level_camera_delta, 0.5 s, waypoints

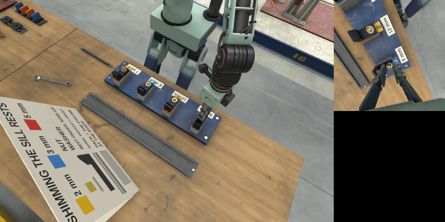R 187 585 305, 1 100 -1, 70 0 71, 22. Base. Camera 689, 7 88 47, 100 -8 0

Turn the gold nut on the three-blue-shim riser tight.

R500500500499368501500 B500500500
